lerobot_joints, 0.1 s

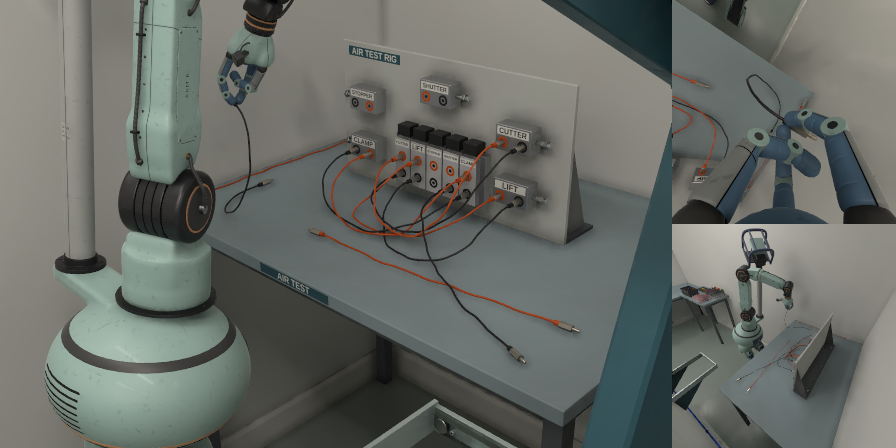R joints -26 -6 108 18 74 -75, 276 226 295, -21 30 -93, -6 95 32, 16, tips 0 27 99, 9 4 144, -9 5 144. Torso joints 249. Base. Camera -644 -1115 778, 59 68 -43, 74 -67 -4
{"j1.pos": -25.8, "j2.pos": -5.9, "j3.pos": 108.2, "j4.pos": 18.0, "j5.pos": 73.9, "j6.pos": -75.3, "grip.pos": 11, "thumb_x.pos": 0.0, "thumb_y.pos": 27.2, "thumb_z.pos": 98.9, "index_x.pos": 9.3, "index_y.pos": 4.0, "index_z.pos": 143.8, "middle_x.pos": -9.1, "middle_y.pos": 4.5, "middle_z.pos": 143.7, "t1.pos": 249.4, "forward.pos": 0.0, "left.pos": 0.0, "turn_left.pos": 0.0}

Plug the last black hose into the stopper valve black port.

{"j1.pos": -22.8, "j2.pos": -5.9, "j3.pos": 109.3, "j4.pos": 17.8, "j5.pos": 71.5, "j6.pos": -69.6, "grip.pos": 0, "thumb_x.pos": 0.0, "thumb_y.pos": 27.1, "thumb_z.pos": 98.9, "index_x.pos": 4.9, "index_y.pos": 4.4, "index_z.pos": 141.9, "middle_x.pos": -5.0, "middle_y.pos": 4.3, "middle_z.pos": 141.9, "t1.pos": 249.4, "forward.pos": 0.0, "left.pos": 0.0, "turn_left.pos": 0.0}
